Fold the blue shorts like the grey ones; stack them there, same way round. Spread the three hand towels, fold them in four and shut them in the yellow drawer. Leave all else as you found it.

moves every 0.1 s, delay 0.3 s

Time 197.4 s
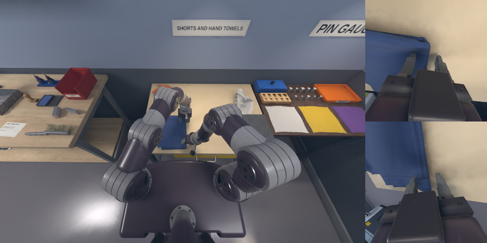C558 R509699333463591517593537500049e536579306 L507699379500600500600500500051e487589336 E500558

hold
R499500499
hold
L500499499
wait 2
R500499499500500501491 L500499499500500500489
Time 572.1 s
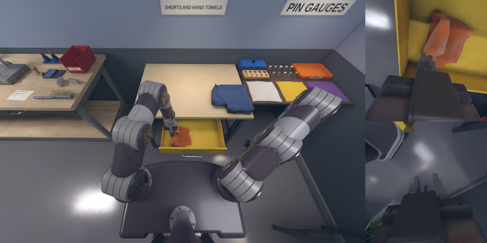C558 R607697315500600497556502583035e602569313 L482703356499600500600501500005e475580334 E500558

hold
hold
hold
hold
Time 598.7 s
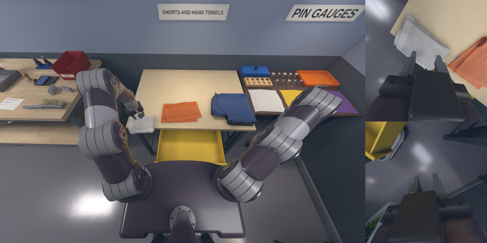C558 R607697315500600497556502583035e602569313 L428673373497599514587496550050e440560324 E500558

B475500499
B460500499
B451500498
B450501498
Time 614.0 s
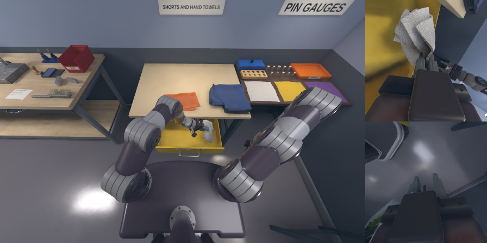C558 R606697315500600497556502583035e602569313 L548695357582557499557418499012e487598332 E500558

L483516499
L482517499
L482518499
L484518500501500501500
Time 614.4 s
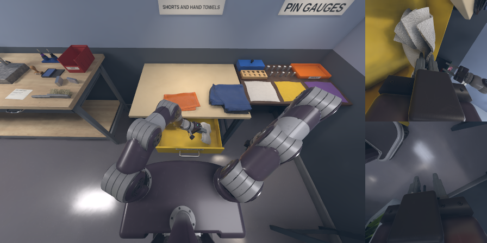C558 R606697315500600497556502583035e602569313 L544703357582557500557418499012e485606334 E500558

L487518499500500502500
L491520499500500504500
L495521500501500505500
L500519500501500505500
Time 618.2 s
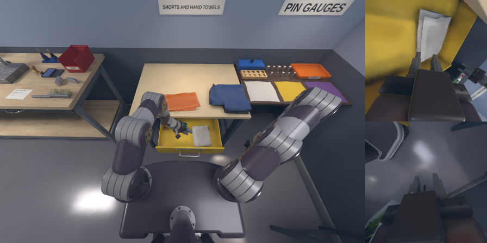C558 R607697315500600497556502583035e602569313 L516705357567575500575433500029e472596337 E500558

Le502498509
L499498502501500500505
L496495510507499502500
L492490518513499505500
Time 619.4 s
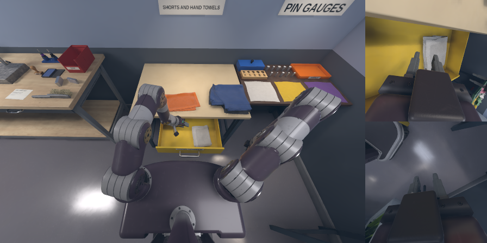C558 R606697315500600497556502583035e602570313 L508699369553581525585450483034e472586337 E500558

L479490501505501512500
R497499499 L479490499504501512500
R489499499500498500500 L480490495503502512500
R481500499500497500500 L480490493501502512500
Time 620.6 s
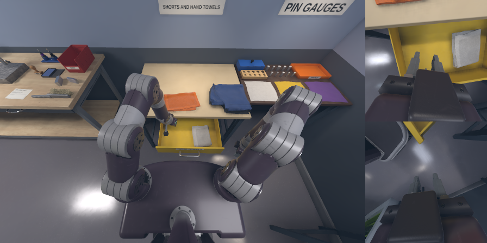C558 R591697315501600499547501588035e591570315 L484686364513594532595497469034e471566327 E500558

R469501499501495500500 L490491489495506504500
R469501500501495500500 L488492500497507504500
R469501500501495501500 L488493504498508504500
R469501499501495501500 L489493504497508504500
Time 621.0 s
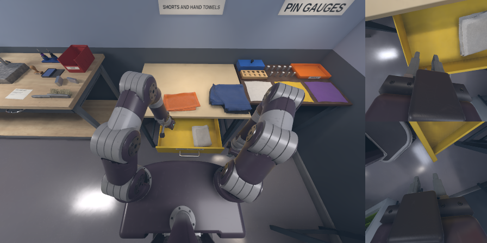C558 R579698315501600499541501591035e582571320 L479683356507597523593503462034e470561322 E500558

R469501499501494501500 L489492504497508503500
R468502499501493500500 L489491503497508502500
R468503498502493500500 L488491503498508502500
R469504498502494500500 L488492502498508502500
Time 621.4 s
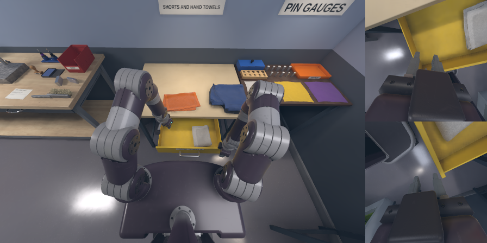C558 R566699315501600500534500594035e570572325 L475680358503598519587506452034e468558322 E500558

R469504498501494501500 L489492502497508503500
R469503499501493501500 L489491502497508503500
R469503499501493501500 L488491502497509502500
R469503499502493500500 L488491501497509502500
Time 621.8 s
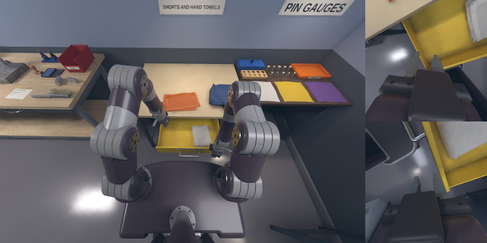C558 R553700315501600502525498597035e555574328 L471676359503599515581506442034e465556322 E500558

R469504498502494500500 L488490501498508502500
R470503499501494501500 L489490501498508502500
R471503499501494501500 L489490501497508501500
R473504500502494501500 L490490500497508501500
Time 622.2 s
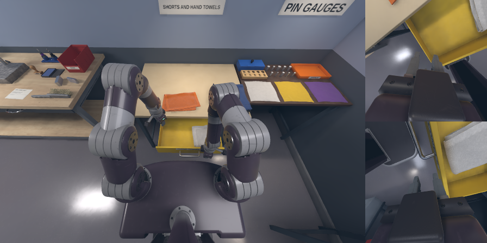C558 R540702315501600504515496599035e538576328 L466673360501599510573506432034e462554322 E500558

R475509500503495500500 L489490500497508501500
R478513501505496500500 L489490500497508502500
R480514501506497501500 L489490499497508501500
R481514501506497501500 L489489499497508501500
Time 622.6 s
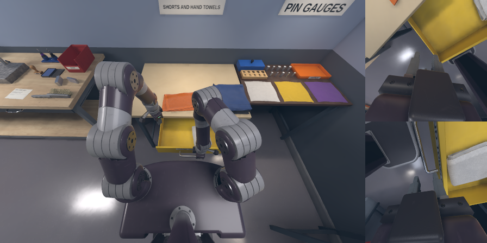C558 R529704315501600506507494600035e524578324 L462669360501600506564504423034e459552321 E500558

R482513500505497500500 L489489499497508501500
R483512500505497500500 L490490499497508501500
R490507500 L494493499
hold
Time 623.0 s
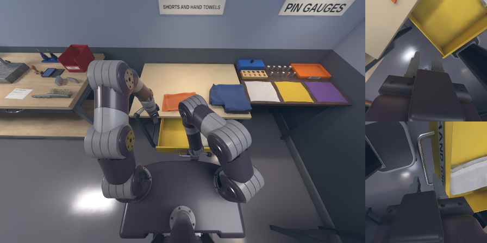C558 R520710316500599514502486599035e512584320 L457665361500600502554501416034e456550319 E500558

L501499499500500500500
R501499499
hold
hold
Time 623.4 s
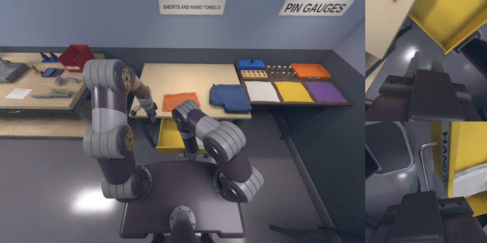C558 R517713316500598518500482598035e507588317 L455663361500600499550500413034e455550319 E500558

hold
L502499499
hold
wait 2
R500506501503500500500
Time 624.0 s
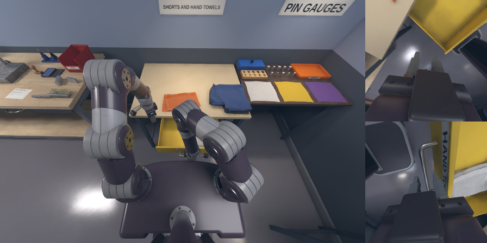C558 R517713316500598517500483598035e507588317 L455663361500600499550500413034e455550319 E500558

R500513502505500500497
R501516502505500500500
R501516502506500500500
R501516502506500500500
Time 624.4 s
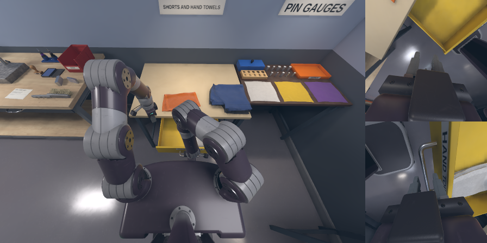C558 R517714316500598519500481598035e506590317 L455663361500600499550500413034e455550319 E500558

R501515501505500500500
R500509500503499500500
hold
R501499499501500501500
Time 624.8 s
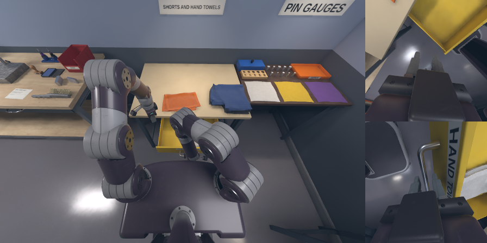C558 R517721317500596527500473596032e503599316 L455663361500600499550500413034e455550319 E500558

R501499500
hold
hold
hold
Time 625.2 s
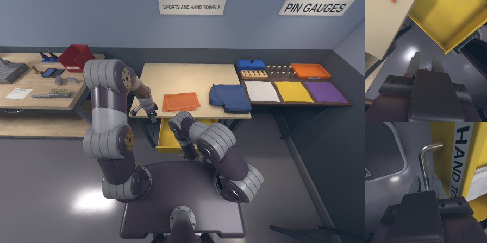C558 R517723317500596529500471596032e503602315 L455663361500600499550500413034e455550319 E500558

R500499499500500500468
hold
hold
hold
hold
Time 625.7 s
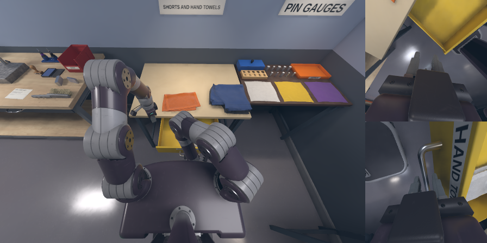C558 R517723318500596530500470596020e503602315 L455663361500600499550500413034e455550319 E500558

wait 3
R501500502
R501500507501499499500
R501500515503499499500 L501499499
R501500524505499499500
R501500528506499500500
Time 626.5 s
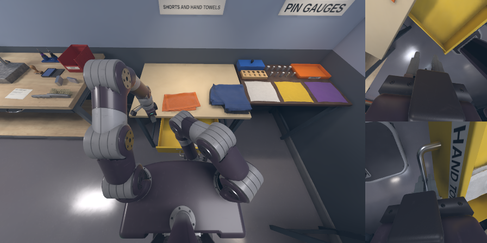C558 R517723318500596529501471596012e503602316 L455663361500600499550500413034e455550319 E500558

R501500529506499500500
R501500529506499500500
R501500529506499500500
R501500529506499500500
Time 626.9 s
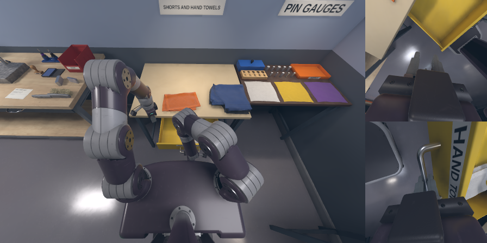C558 R518723326501594534500466594012e506602319 L455663361500600499550500413034e456550319 E500558

R501499530507499500500
R501499530507498500500
R501499530508498500500
R500499529508498500500
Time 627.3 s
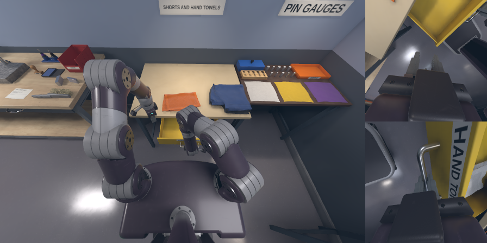C558 R518723337501592540500460592012e510602323 L455663361500600499550500413034e455550320 E500558

R500499529507498500500
R500499529507498500500
R500499530507498500500
R500498530508498500500
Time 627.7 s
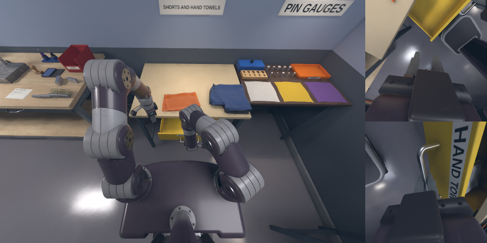C558 R518723347501588548500452588012e512603326 L455663361500600499550500413034e455550319 E500558

R500498530509498500500
R500498530509498500500
R500498529509498500500
R500498530509498500500
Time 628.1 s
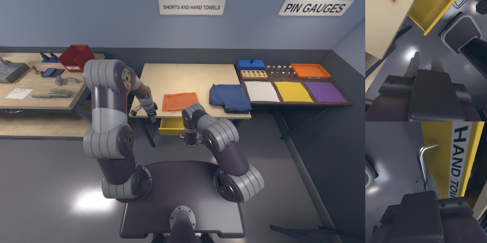C558 R518723358501584555500445584012e515605328 L455663361500600499550500413034e455550319 E500558

R500498530509499500500
R500498528508499500500
R499498523507499500500
R499498516
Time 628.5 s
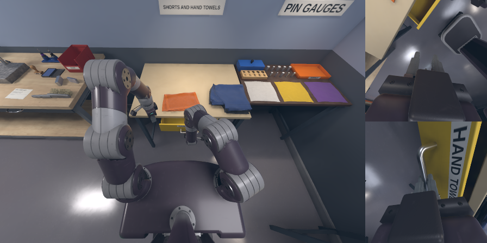C558 R518723369501577563500437577012e517609330 L455663361500600499550500413034e455550319 E500558

R499498510503499500500
hold
hold
hold
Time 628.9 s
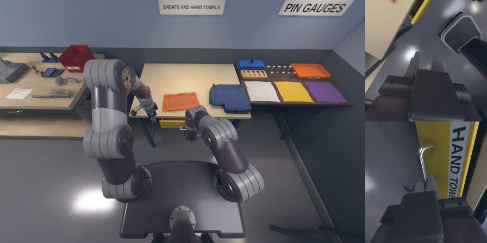C558 R518723375501573568500432573012e519611331 L455663361500600499550500413034e455550319 E500558

R499498506
R499498508
R499498510
R499498511
R499498511
R499498511
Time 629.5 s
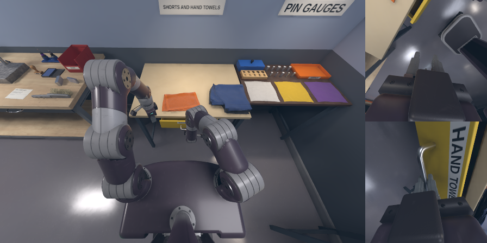C558 R518723376501573568500432573012e519612332 L455663361500600499550500413034e455550319 E500558

R499498510
R499498510
R499498511
R499498511
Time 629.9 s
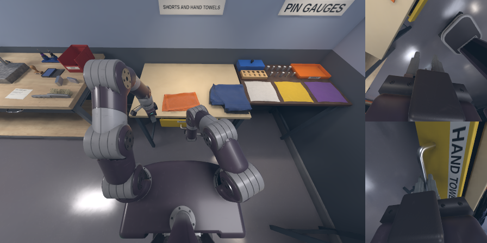C558 R518723378501573569500431573012e520612332 L455663361500600499550500413034e455550319 E500558

R499498511
R499498511
R499498511
R499498510
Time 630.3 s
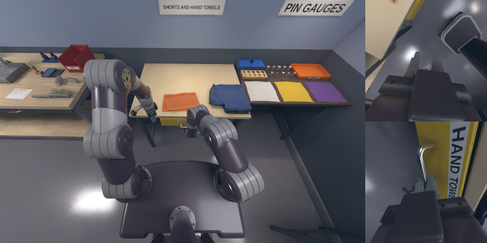C558 R518723381501573569500431573012e521612333 L455663361500600499550500413034e455550319 E500558

R499498510
R498498510
R498498511
R498498511
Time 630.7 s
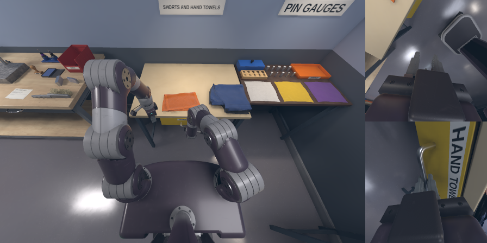C558 R518723383501573569500431573012e521612333 L455663361500600499550500413034e455550319 E500558

R498498512
hold
hold
R498496505502499500519
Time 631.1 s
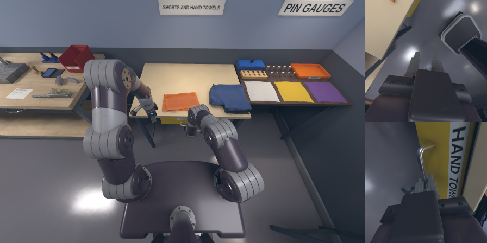C558 R518723385501573568500432573012e522613334 L455662361500600500550500413034e455550320 E500558

R498494498502499500521
R500492487
R500487485
R500480486
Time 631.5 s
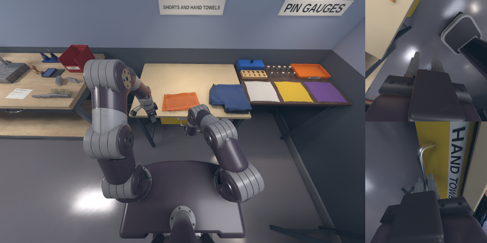C558 R518722386501572569500431572027e522612334 L455663361500600499550500413034e455550319 E500558

R501478489
R501484494
hold
hold
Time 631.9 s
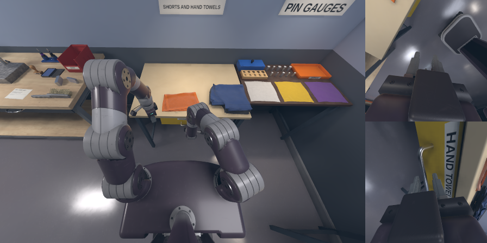C558 R518717380500572570500430572033e520607332 L455663360500600499550499413034e455549318 E500558

hold
R499495498494498501503 L502500498500502500500
R499490496488497503500 L504501497500504500500
R500486495486497503500 L506502497500505500500
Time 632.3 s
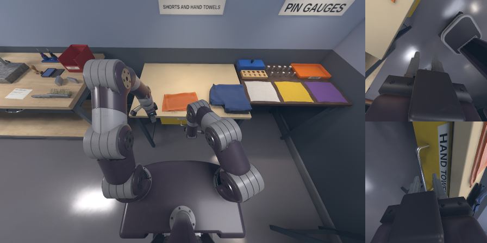C558 R518713379501572569500431572033e520603331 L455663360500600499550499413034e455549319 E500558

R502485493486497502500 L506503497501505500497
R505483491486497501500 L506503497501506500500
R507482489486497500500 L506503497500506500497
R509481487486496500500 L506503496500506500500
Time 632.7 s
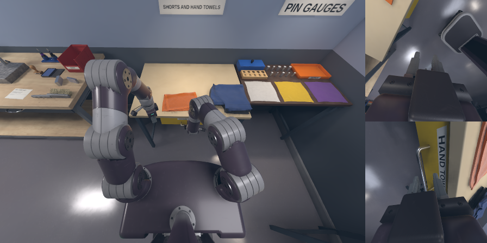C558 R517710378496580559499440580036e523595332 L456663360500600499546499411034e456550319 E500558

R511479486486496499500 L507503496500506500500
R515477483486497498500 L507503497500506500500
R517477481487497498500 L506503497500507500500
R519476481487497497500 L506503497501507500500
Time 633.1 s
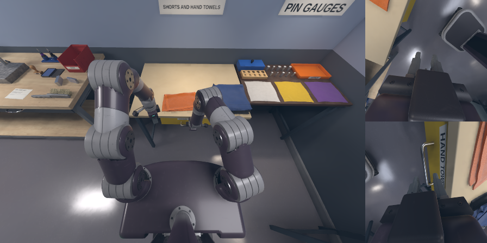C558 R520703373493590542496457590036e529584332 L458665359500600499538500407030e457550319 E500558

R520476480487498496500 L507503496501506500496
R515479486490498497500 L507504496500506500500
R509483492493499498500 L506504496500507500495
R506486495495499499500 L506503497500507500500
